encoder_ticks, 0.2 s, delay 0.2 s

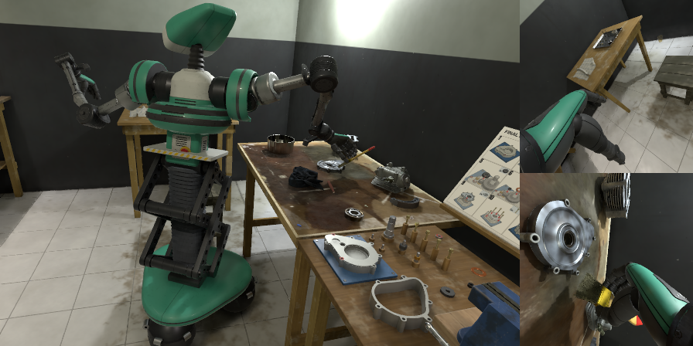R joints 32 117 -66 124 18 -59 68, 309 -633 87, -26 -69 -68, 94 -35 0, 37, tips 15 20 124, 20 72 125, 4 72 126, -13 66 121, -28 68 109. L joints -9 52 81 90 69 -108 -40, 242 677 227, 0 0 -100, -100 0 0, 96, tips 15 12 123, 21 -106 124, 4 -106 125, -13 -107 122, -28 -104 102. Torso joints 201. Base. Camera -1135 -585 581, 89 22 -39, 27 -96 6
2416,3378,1301,3457,2248,1378,2820,37,15,20,124,20,72,125,4,72,126,-13,66,121,-28,68,109,1950,2637,2974,3073,2830,817,1593,96,15,12,123,21,-106,124,4,-106,125,-13,-107,122,-28,-104,102,201,0,0,2048

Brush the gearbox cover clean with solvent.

2439,3436,1398,3531,2362,1341,2736,22,17,58,110,20,48,118,4,58,120,-13,65,121,-28,67,109,1950,2637,2973,3073,2830,818,1594,96,15,12,123,21,-106,124,4,-106,125,-13,-107,122,-28,-104,102,201,0,0,2048
